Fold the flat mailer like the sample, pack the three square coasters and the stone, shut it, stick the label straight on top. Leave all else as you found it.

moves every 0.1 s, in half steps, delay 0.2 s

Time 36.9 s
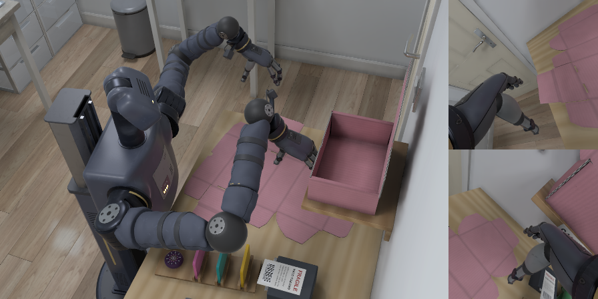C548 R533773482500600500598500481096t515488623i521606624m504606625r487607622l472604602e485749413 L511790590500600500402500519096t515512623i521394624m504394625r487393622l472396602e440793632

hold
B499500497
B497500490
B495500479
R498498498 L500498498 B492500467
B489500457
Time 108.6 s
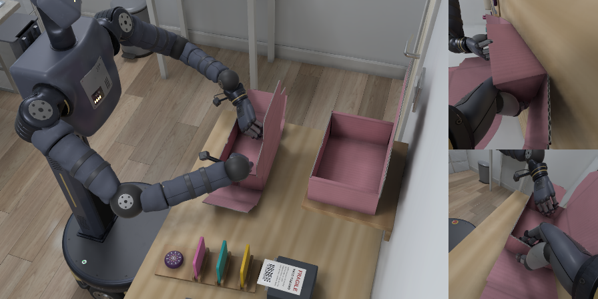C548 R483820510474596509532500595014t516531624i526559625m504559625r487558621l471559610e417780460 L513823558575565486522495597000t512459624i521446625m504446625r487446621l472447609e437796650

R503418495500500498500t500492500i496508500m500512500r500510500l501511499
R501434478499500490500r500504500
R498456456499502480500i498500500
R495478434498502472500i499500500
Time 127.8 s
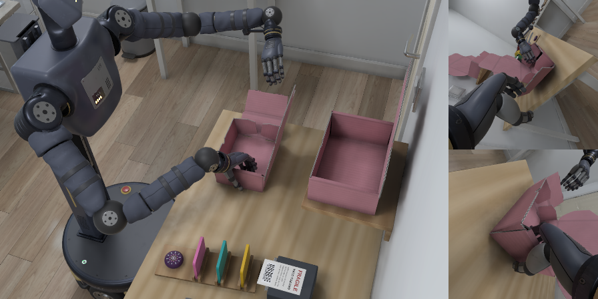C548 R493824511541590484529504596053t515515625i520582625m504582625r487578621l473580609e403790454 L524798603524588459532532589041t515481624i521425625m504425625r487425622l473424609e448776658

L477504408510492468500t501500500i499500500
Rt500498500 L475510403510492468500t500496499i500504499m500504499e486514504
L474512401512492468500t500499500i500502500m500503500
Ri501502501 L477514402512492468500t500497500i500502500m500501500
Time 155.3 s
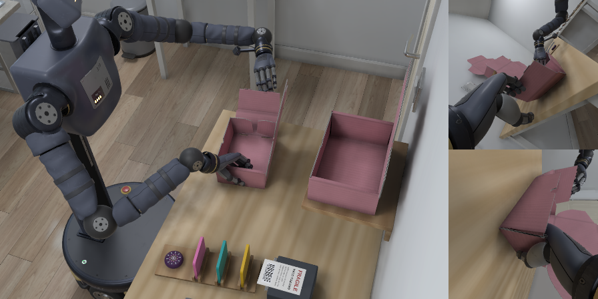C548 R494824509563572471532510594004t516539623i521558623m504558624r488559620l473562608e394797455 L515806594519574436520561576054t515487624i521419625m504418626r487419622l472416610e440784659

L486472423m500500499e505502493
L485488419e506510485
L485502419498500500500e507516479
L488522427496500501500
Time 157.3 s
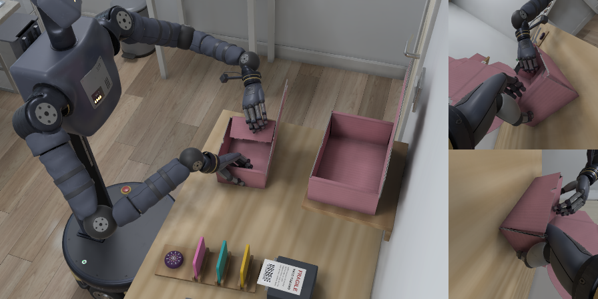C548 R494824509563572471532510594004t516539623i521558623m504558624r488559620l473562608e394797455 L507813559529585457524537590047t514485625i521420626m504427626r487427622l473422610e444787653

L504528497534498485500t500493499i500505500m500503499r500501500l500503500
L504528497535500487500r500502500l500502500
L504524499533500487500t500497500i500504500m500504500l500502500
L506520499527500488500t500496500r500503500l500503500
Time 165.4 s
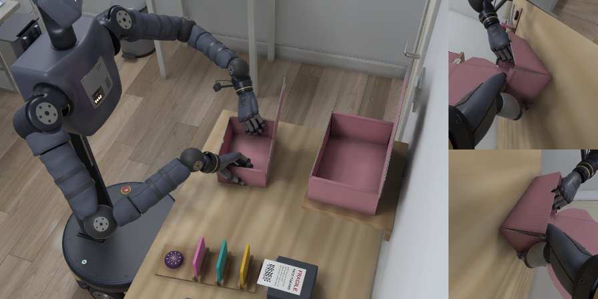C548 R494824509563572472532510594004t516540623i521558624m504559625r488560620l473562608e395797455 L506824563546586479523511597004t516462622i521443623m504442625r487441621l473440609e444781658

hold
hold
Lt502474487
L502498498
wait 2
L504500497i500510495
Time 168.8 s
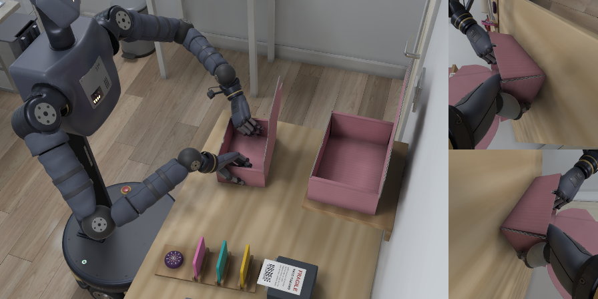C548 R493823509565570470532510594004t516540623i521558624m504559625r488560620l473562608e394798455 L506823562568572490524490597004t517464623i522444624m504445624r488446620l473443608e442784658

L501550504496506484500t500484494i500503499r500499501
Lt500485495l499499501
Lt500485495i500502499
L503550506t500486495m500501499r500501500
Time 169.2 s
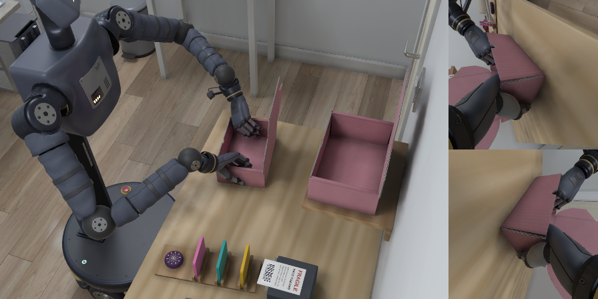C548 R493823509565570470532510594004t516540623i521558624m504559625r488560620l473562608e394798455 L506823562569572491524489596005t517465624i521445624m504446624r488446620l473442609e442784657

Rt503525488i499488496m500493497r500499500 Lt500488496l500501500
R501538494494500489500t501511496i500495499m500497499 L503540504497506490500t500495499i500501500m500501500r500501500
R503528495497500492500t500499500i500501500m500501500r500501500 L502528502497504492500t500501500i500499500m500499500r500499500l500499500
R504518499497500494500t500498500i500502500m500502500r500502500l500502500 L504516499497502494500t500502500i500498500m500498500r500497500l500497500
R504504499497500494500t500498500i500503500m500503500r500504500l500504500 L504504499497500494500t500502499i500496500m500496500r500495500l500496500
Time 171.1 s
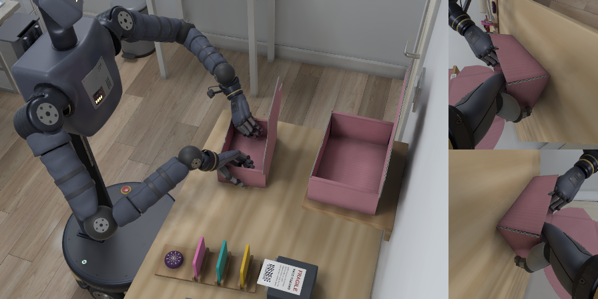C548 R494821509565570470532510594027t515526624i521567625m504567625r488567621l472570609e394797455 L506821562570571491524489596026t515474625i521433625m504433625r488433621l473430609e442784658

hold
hold
R501506506t500505500i500496500m500496500r500495500l500495500
R501510510
R501512508i500495500m500495500r500495500l500494500
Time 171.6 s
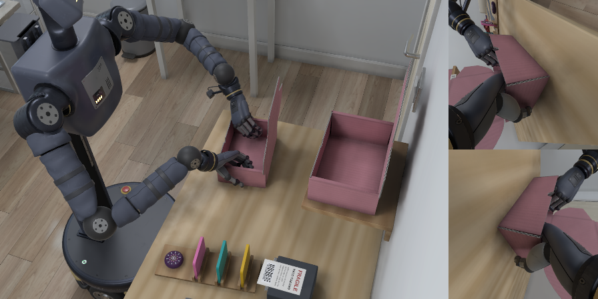C548 R493821509565570470532510594026t515526624i521567625m504567625r488567621l472570609e394797455 L506821562570571491524489596026t515474625i521433625m504433625r488433621l473430609e442784658

R501512504t499498500i500495500m500495500r500495500l500494500
R500514502500500498500i500495500m500495500r500495500l500494500
R500516500i500495500m500495500r500495500l500494500 L500502500
R498518500497500496500i500495500m500495500r500495500l500494500
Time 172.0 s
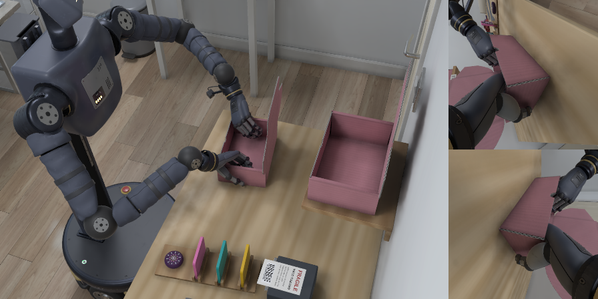C548 R494823510565570471532509594017t515529624i521561625m504561625r488560622l472562610e394798456 L506821562570571491524489596026t515474625i521433625m504433625r488433621l473430609e442784658

R500520498t501508498i500497499m500499499l500497500 L500502500
R498520498497502496500t502523493i500492496m500497498r500497499
Rt504533487i499486493m500494496r501495498
Rt504529486i499484492m500492496r501494498
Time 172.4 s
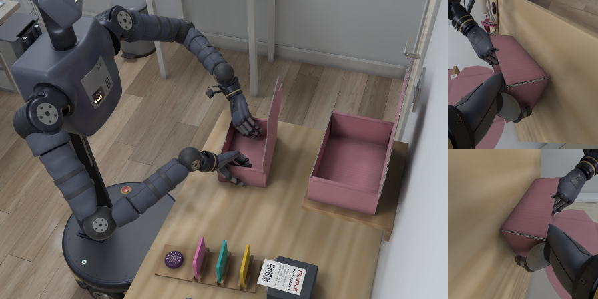C548 R494823511566570472531508595012t515531623i521557625m504558625r487556622l472556610e393798455 L506821562570571491524489596026t515474625i521433625m504433625r488433621l473430609e442784658

R498520498495502495500t504528487i499483493m500491497r501495498l500499500
Rm501492497
hold
Rm501492496
Lt500500499
Rt503521491i499487495m500494497r500496498
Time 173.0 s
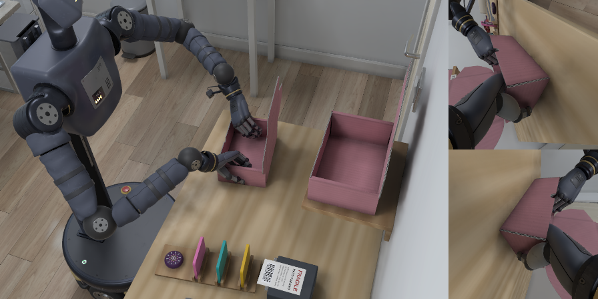C548 R494823511566570472531508595004t515537622i521556625m505556625r488556622l472556610e393798455 L506821562570571491524489596026t515474624i521433625m504433625r488433621l473430609e442784658

Rt501508497i500496498m500498499r500499500
R498518498t500499500i500501500m500501500r500501500l500501500
R500516498497502496500t500498500i500502500m500502500r500502500l500502500
R500514498t500497500i500503500m500503500r500503500l500504500
R500508498497500496500t500497500i500504500m500504500r500505500l500505500 Lt500499501
R500502500500500498500t500491501i500509500m500509500r500509500l500510500
R500492500t500490502r500509500l500508500
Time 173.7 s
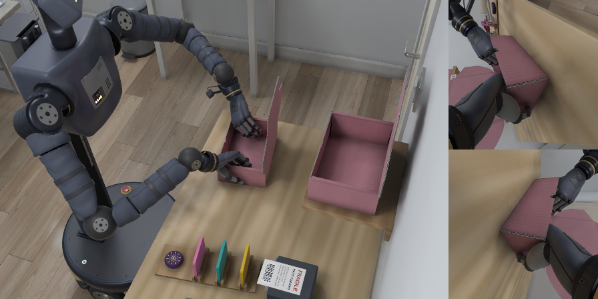C548 R493823511565571472531508595010t515534623i521558625m504559625r487558622l472558610e394798455 L506821562570571491524489596026t515474624i521433625m504433625r488433621l473430609e442784658

R500484500t500490502r500506500l500507500
R500486500l500505499
R500494500t500496501
Rt500499500
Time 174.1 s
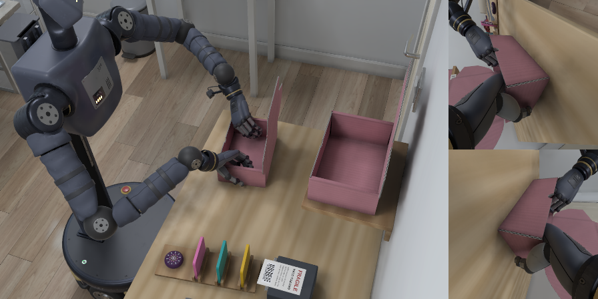C548 R493822511565571473531508595029t515524624i521567625m504567625r487568622l473567610e394797455 L506821562570571491524489596025t515473625i521433625m504433625r488433621l473430609e442784658

Rt500501500m500500501
R500502500500500502500t500507500i500497501m500497501r500495500l500496500 Lt500501500
R502502498504498516500t500507500m500496501r500494500l500495500
R506502497508498527500t500502500i500496500m500494500r500494500
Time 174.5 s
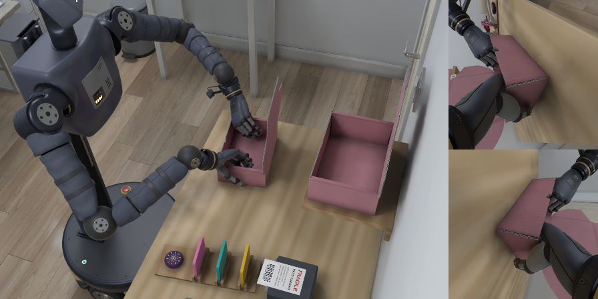C548 R493821511566570472531508595032t515521625i521567625m504568625r487568622l473571609e394797455 L506821562570571491524489596025t515473625i521433625m504433625r488433621l473430609e442784658

R508500497511498533500i500493500m500494500r500494500l500496500
R506500499511498535500m500494500r500494500l500496500
R504500497511496535500i500494500m500494500r500494500l500496500
R504502497513496535500i500493499m500494499r500494499l500496500
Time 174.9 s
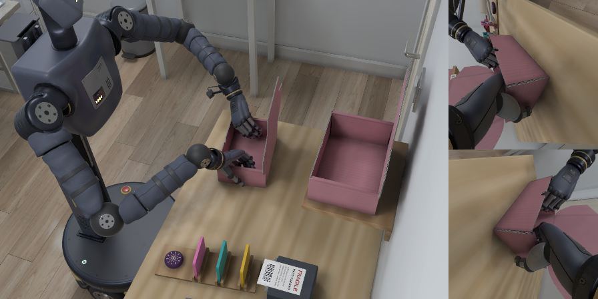C548 R494822510551583477528509596022t515525625i521561626m504561626r487561622l473565609e399793455 L506821562570571491524489596026t515474625i521433625m504433625r488433621l473430609e442784658

R506502497513498537500i500493499m500494499r500494499l500496500
R506502497511498533500i500494500m500494500r500495500l500496500
R504502497507498521500t501508499i500498500m500499500l500493500
R502502500503500510500t502521495i499493497m500497498
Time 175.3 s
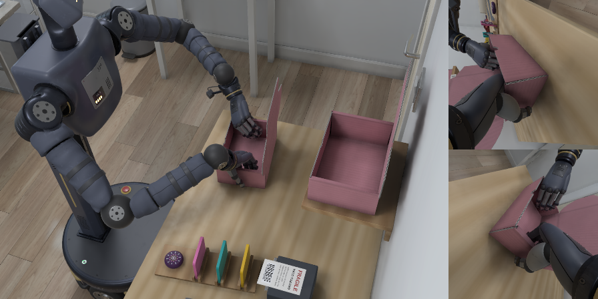C548 R494823510527595486524507597014t515524625i521553625m504553625r487553621l473560609e408788458 L506821562570571491524489596026t515474625i521433625m504433625r488433621l473430609e442784658

R498502498504500497500t503533489i499486493m500493496
R498500498504500487500t504536484i498481490m500490495r501494497l500494500
R496500499505500479500t503533485r501493497
R496500499507500475500t503533485i496480490m501489495
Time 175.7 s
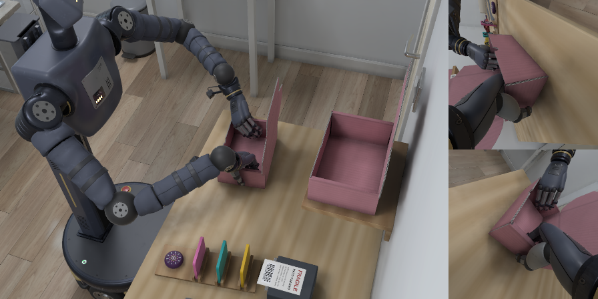C548 R494823510523597490523505597004t516533624i522552625m504552625r487552622l473553609e411787459 L506822562570571491524489596026t515474625i521433625m504433625r488433621l473430609e442784658

R494502499509500475500m502489494l501498499
R496504499509500475500t503534484i497480490r502493497l502498499
R496504499508502473500
R496504499508502473500
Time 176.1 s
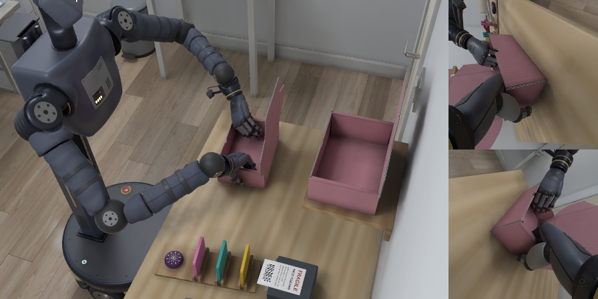C548 R494823510539592495523496597004t516533624i522551625m503551625r487551622l471551609e403791456 L506821562570571491524489596026t515474625i521433625m504433625r488433621l473430609e442784658

R498504498506502483500
hold
Rr501492496l504495498
hold
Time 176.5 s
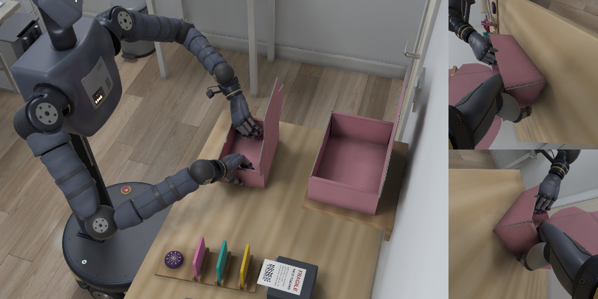C548 R493823510552586498522489597004t515533624i521550625m504551625r488552623l471553610e396795454 L506821562570571491524489597026t515474625i521433625m504433625r488433621l473430609e442784658

Rt502526491i499486494m501492496r500494497l503496499 L500500500t500502500i500498500m500498500r500498500l500498500
R500504498500504500500t501509497i500495498m500497498r500498499l500499500 L500492500
R499504494497506505500t500499500i500501500m500501500r500501500l500501500 L500484500i500498500
R499502492495508507500t500498500i500502500m500502500r500502500l500502500 L500480500
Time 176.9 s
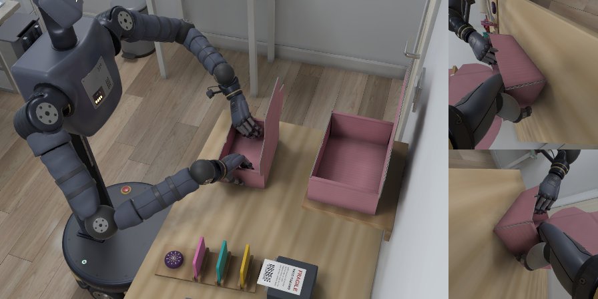C548 R493823510551586498522489597004t515532624i521551625m504551626r487552623l472553610e396795454 L506821562569571491524489597028t515475625i521432625m504432625r488432621l473430609e442784658

R499498494495506507500t500497500i500503500m500503500r500503500l500503500 L500476500500500502500
R500488498495504507500t500497500i500504500m500504500r500504500l500505500 L504454497498502512500
R500470500495500507500t500490500i499512499m500512499r501513500l500517499 L505432495493504521500
R498436502495500509500t500484500i499522500m500523500r501522499l501521499 L508420497489502526500
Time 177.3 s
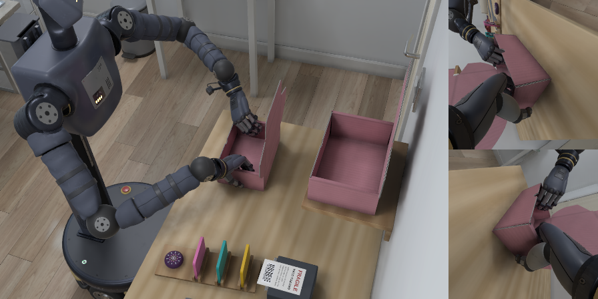C548 R493823509547588493527494596010t515529624i521554625m504554626r487554623l471555610e397795454 L506817562568573491524490596030t515476625i521431625m504431625r488431621l473429609e443782658

R496406501497500510500t500478500i500525500m500525500r500525499l501521500 L506426503490496528500
R491402493499506510500t500478500i500527500m500525500r500526499l499523498 L508440515491484523500
R487420482501512510500t500487500m501516500l501515499 L510454527492474517500
R481450462506522511500t500495500i500510500 L511460533492470515500
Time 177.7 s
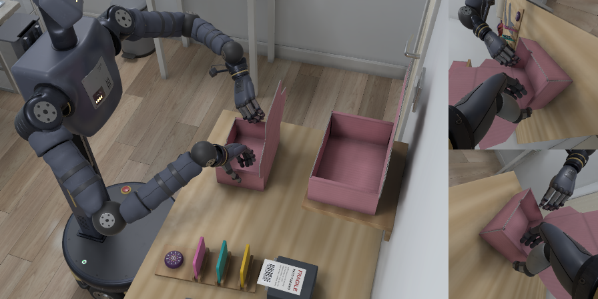C548 R492808509541591490528498596053t515510624i521578625m503579626r488579622l472579610e403789453 L507801562554583486524501597030t515476625i521431625m504431625r488431621l473429609e448776658

R476474445510530513500 L511462533492468513500
R473486437512534513500t500501500l500502499 L511464533492466513500
R471488435512536513500 L511464535492466515500
R469490436510536511500 L513464535492466513500
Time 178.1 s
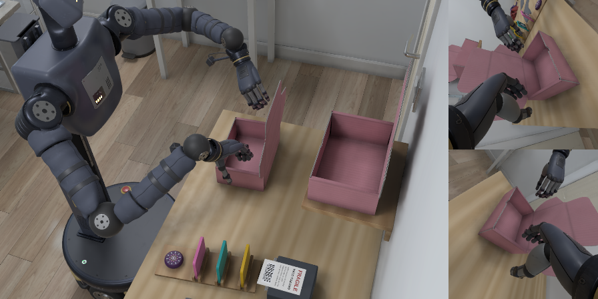C548 R488799500531594488544497590075t515502624i521592625m504591626r488592622l473591609e402784448 L508793569547588492501509600030t515476625i521431625m504431625r488431621l473429609e448772661

R465492436510536511500 L513464535492466513500
R457496433509536509500 L511464535492468513500
R448500430509536507500 L511464537492468513500
R442504431509536507500 L511464535492468515500e500472512
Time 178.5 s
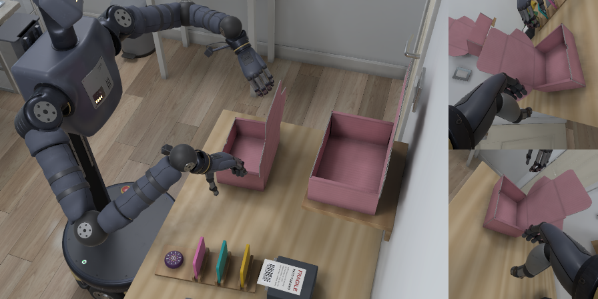C548 R480796486520597489567494574074t515502624i521592625m504591626r488592622l472593608e393784441 L511785577539592497475514596030t515476625i521431625m504431625r488431621l473429609e447768664

R440504431509536507500 L513462537494466515500e500476512
R440504429509536507500 L513464537494466513500
R440506427509538509500e420486475 L511464537492468513500
R440506429507538509500e420482479 L511464535492468513500
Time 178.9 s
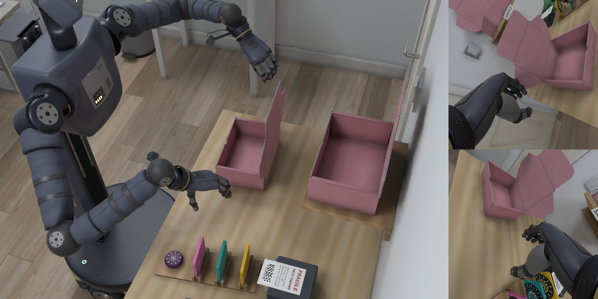C548 R468797471513599491584494553074t515502624i521592625m504591626r488592622l472593608e378783434 L513778585529596500451515586030t515476625i521431625m504431625r488431621l473429609e446763667

R440506429507536507500 L511466533494470513500
R440504429507536507500 L507478521497480508500
R440506429509536507500
R445514435507534507500
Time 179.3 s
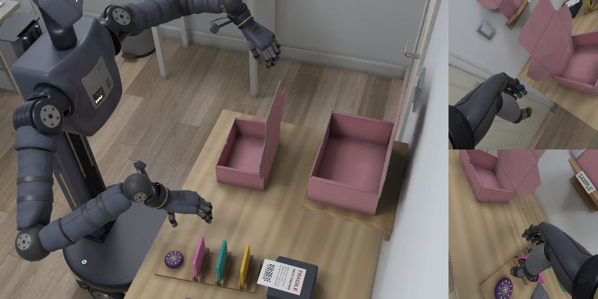C548 R455798455506600495596496528074t515502624i521592625m504591626r488592622l472593608e360778428 L515771592520598500432514572030t515476625i521431625m504431625r488431621l473429609e446760668

R452530444507528507500 L500502500500500500500
R471560466505518503500
R488582484500508502500
R495560497
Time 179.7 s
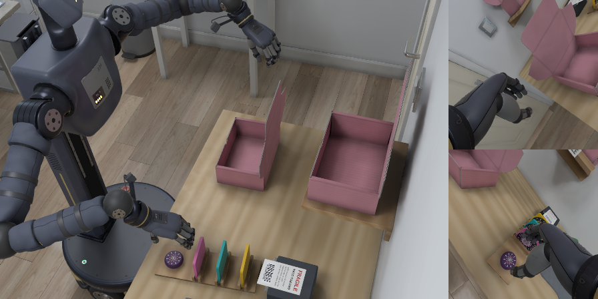C548 R444803443501600500600499505074t515502624i521592625m504591626r488592622l472593608e344769425 L515770592520598500431514571030t515476625i521431625m504431625r488431621l473429609e446759668

R500522500500500500500
R500502500
hold
hold
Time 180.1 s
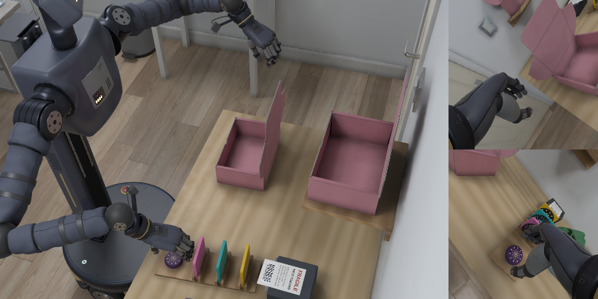C548 R443813442500600500600500503074t515502624i521592625m504591626r488592622l472593608e340771427 L515771592520598500431514571030t515476625i521431625m504431625r488431621l473429609e446759668

hold
R500498500 L502498500
hold
R500498500
hold
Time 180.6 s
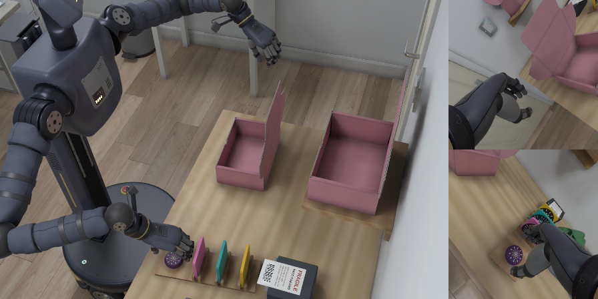C548 R443813442500600500600500503074t515502624i521592625m504591626r488592622l472593608e340771427 L515770592520598500431514571030t515476625i521431625m504431625r488431621l473429609e446759668

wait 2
Le505520489
Le507542477
L500500498e510552468
Le509552464
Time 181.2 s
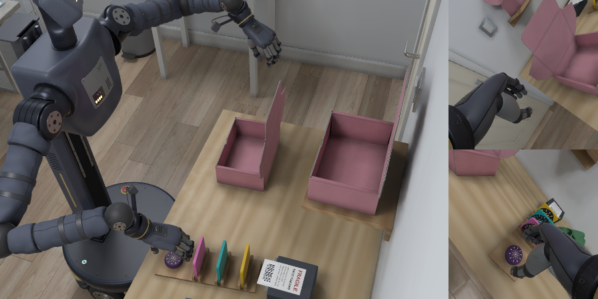C548 R443813442500600500600500503074t515502624i521592625m504591626r488592622l472593608e340771427 L515770592520598500431514571030t515476625i521431625m504431625r488431621l473429609e447761667

R500500500 Le510554458
Le509548460
hold
hold
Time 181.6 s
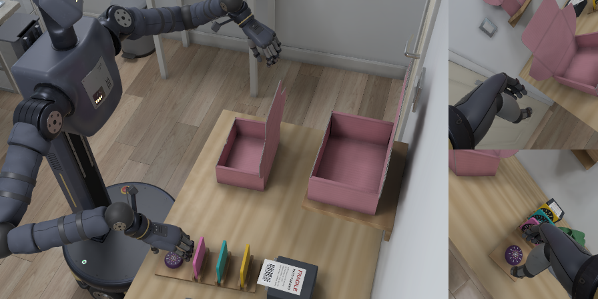C548 R443813442500600500600500503074t515502624i521592625m504591626r488592622l472593608e340771427 L515770592520598500431514571030t515476625i521431625m504431625r488431621l473429609e449772660

hold
R500530498t500505500i500494500m500495500r500495500l500490502
R501560494
R499560496t500505500i500495500m500495500l500492501
